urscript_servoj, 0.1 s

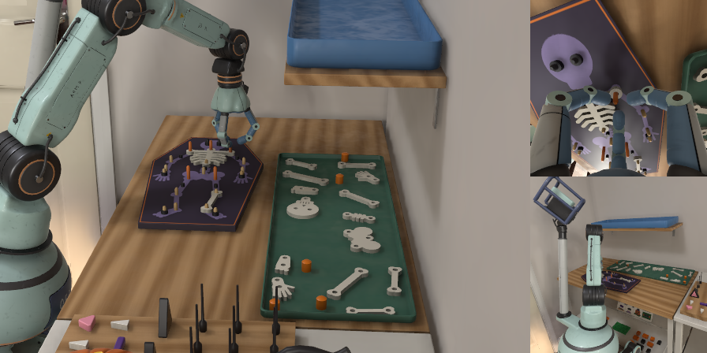R joints -46 18 91 -14 62 99, 384 348 44, 2 -3 -100, 69 -72 4, 25, tips 0 -21 133, 18 10 132, -18 11 132. Torso joints 28. Base. Camera 565 -1535 745, -5 92 -38, 100 5 1
servoj([-0.8102, 0.3129, 1.5928, -0.2441, 1.0815, 1.7195])
rq_move(210)
set_thumb([0.000, -0.021, 0.133])
set_index([0.018, 0.010, 0.132])
set_middle([-0.018, 0.011, 0.132])
set_torso([0.028])
set_base([0.000, 0.000, 0.0000])

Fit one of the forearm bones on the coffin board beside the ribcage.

servoj([-0.7879, 0.3223, 1.5309, -0.2284, 1.1279, 1.5141])
rq_move(209)
set_thumb([0.000, -0.020, 0.133])
set_index([0.018, 0.011, 0.132])
